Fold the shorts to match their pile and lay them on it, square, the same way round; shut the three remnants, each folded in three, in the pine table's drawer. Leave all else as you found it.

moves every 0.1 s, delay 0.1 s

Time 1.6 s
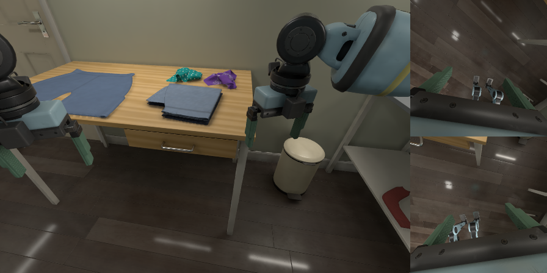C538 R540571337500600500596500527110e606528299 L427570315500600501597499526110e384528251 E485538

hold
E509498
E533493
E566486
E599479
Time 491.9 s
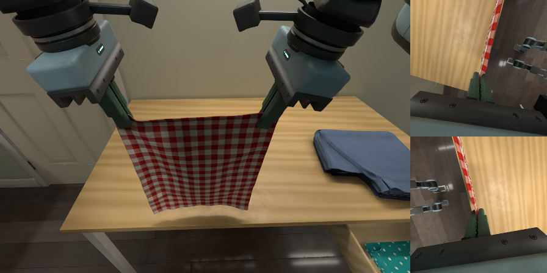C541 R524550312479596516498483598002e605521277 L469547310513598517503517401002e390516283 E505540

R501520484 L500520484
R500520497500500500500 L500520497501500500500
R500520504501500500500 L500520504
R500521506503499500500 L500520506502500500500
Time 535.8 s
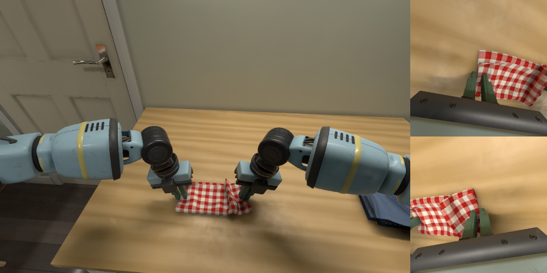C541 R529629329477597500597523498007e602563282 L484628330522598500598478499010e404558297 E505540

L503502501
R500502501500500500496
hold
hold
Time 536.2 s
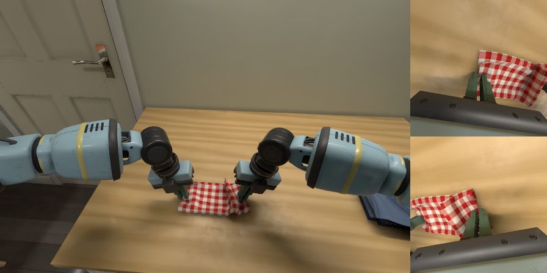C541 R528628329475597501597525499004e602563282 L485628330525597500597475498007e403559297 E505540

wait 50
R502504499 L499502500
R502503499 L499501500
R503501499 L498500500
R503500499 L498500500
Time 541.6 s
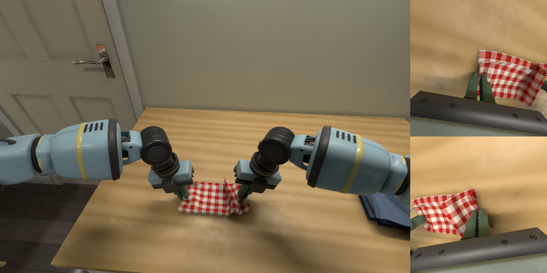C541 R527628329475597501597525499003e602563282 L485628329525597500597475498006e403559297 E505540

R505500500 L495500501499500500500
R507500500500501501500 L493499501499500499490
R509499500500501502500 L492499501500500498500
R509499500500500502500 L492499500500500498500
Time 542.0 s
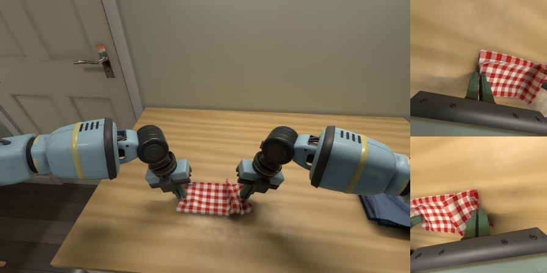C541 R529627329474596501596526498003e603562281 L484627330527596499596473498003e402558296 E505540

R507498500500500502500 L491501500500500498500
R507498501500500502500 L491500500500500498500
R506498500500500503500 L492499500500500498500
R506498500 L493499500
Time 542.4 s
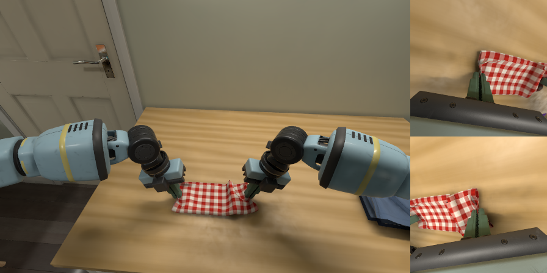C541 R533626329470595501595530498003e608563278 L480626329530595500595470498003e397559293 E505540

R504499500 L496499500500500499500
hold
hold
hold
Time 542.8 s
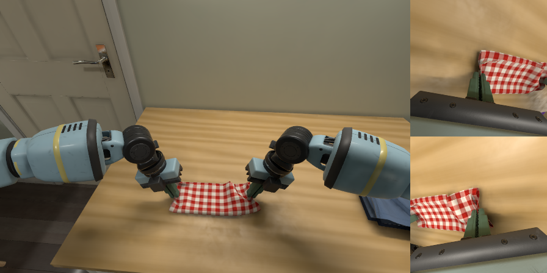C541 R534626329470595501595530498003e609563278 L479626329531595500595469498003e396559293 E505540

R502499500500500502500 L499498501500500499500
R503497500 L497497501500500498500
R504497500500500503500 L496497500500500497500
R503495500e505496497 L497496499500500497500
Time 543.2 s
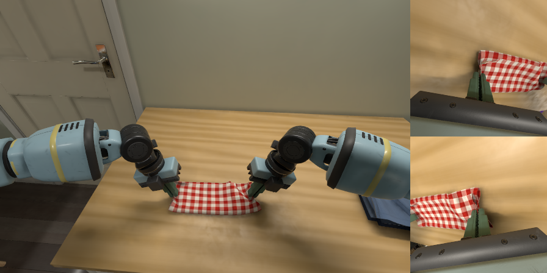C541 R535625329467594501594533498003e610563277 L478625330533594500594467498003e394559292 E505540

R502489500500500503500e505493498 L499488500499500497500
R501480500500500503500 L500480500499500497500e494489498
R500477500500500503500 L500477500500500497500
R500476500500500503500 L500477500500500497500
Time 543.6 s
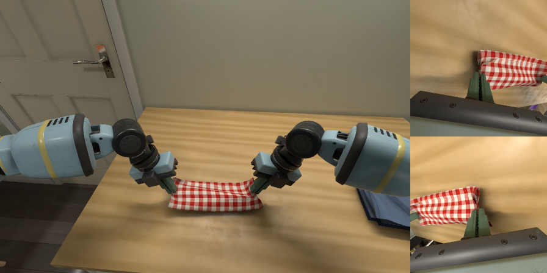C541 R536619329464593501593537498003e612560276 L477619329536593499593463498003e392557291 E505540

R500478499499499503500 L500477500500500497500
R500479500500499503500 L500479500500500497500
R500486500500500502500 L500487500
hold
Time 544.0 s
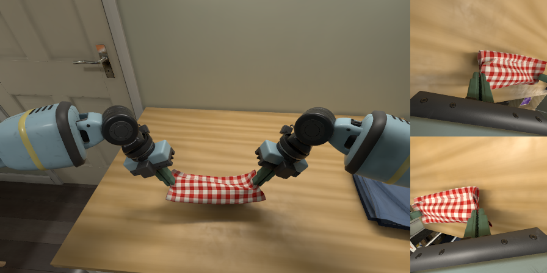C541 R536610329460592501592540499003e614557275 L477610330540591499591460498003e390553290 E505540

L500500500
hold
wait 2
B496498500
B487495500
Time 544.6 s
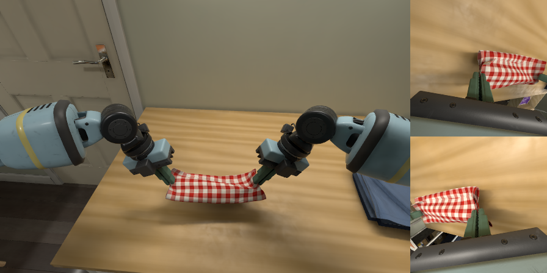C541 R535609328459591500591541498003e614557275 L477609329540591499591460498003e389553290 E505540

B476491500
B466487500
B457484500
B449481500
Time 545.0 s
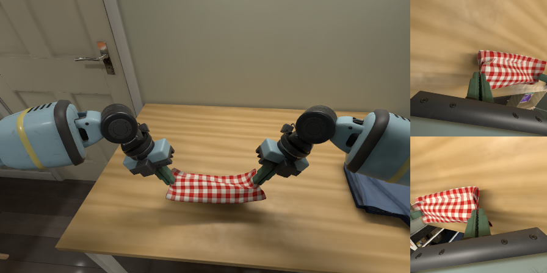C541 R535610328459591500591541498003e614557274 L478610329540591499591460498003e389553289 E505540

B443479500
L500499499 B440477499
B438476499
B438476500
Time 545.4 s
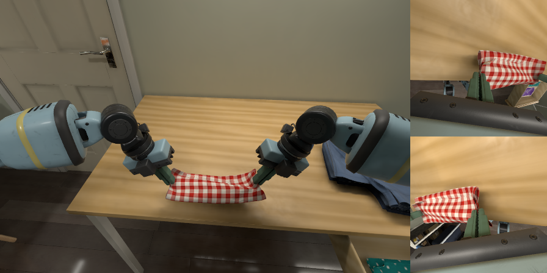C541 R535609328459591501591541498003e613557279 L477609330540591499591460498003e388553293 E505540

B439477500
B443479500
B449481500
B457484500
